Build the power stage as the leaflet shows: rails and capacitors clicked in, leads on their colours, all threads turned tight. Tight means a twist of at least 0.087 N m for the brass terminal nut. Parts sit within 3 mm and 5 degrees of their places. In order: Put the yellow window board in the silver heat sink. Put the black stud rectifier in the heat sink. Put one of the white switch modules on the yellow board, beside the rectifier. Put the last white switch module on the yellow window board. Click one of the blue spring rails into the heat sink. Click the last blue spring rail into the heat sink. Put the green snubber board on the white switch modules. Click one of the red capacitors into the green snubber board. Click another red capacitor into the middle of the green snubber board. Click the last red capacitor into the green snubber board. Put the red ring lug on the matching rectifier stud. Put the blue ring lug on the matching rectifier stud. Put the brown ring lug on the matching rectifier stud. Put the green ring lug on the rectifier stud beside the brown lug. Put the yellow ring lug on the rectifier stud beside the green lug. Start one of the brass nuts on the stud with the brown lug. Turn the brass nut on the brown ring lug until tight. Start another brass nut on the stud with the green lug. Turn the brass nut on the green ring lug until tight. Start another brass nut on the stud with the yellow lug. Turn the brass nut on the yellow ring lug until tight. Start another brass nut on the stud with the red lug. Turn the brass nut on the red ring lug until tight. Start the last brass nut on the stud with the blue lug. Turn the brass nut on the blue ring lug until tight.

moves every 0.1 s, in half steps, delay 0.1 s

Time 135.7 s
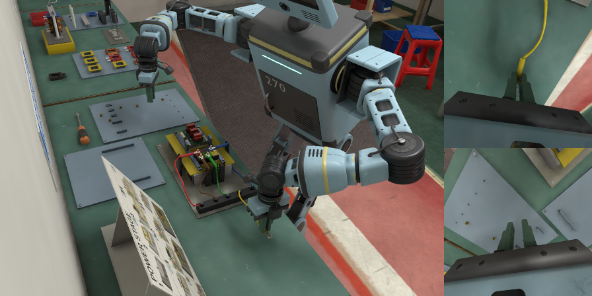C537 R434696578500600501488500401018e459637650 L538714441500600500590500543008e611637428

R398552513 L476404545503562501500
R397552514e481506466 L469432560503584501500e467466503
R395552515 L461462569503600501500e453478504
R397550514 L459484574503608503500e444494505
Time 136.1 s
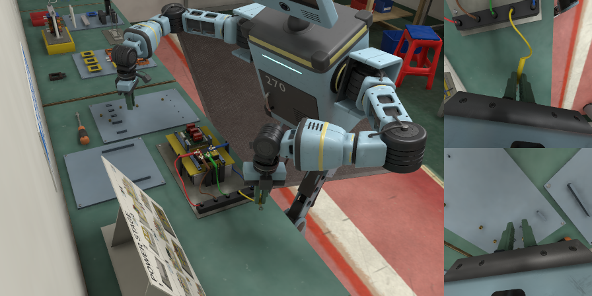C537 R411707581500600500488500401018e455638642 L532698453499600502599501485008e605631428

R403550514 L459498574502610506500e443500508
R421540511 L461500574502610506500e440502511
R443524506 L459498574503610508500e439502514
R469518503 L459504576503610508500e436506517
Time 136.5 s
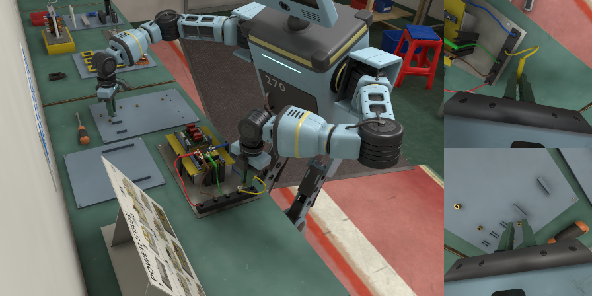C537 R394716584500600500488500401018e451643631 L523698470498600506555506416008e592631431

R487504500 L461502576501608508500
L461500576500610511500
R501502502500500500500 L461502574500610511500
L459500574500608511500e436504529
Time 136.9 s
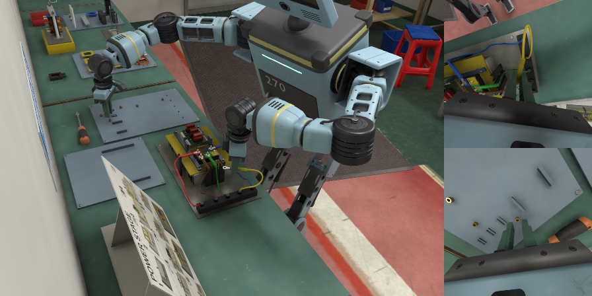C537 R393717584500600500488500401018e451643630 L515698486496600508474507404008e578633436

L459502574500608511500e436504534
L463502569500600511500e447506530
L469502556500582511500e458508526
L479510537499558509500e471510519
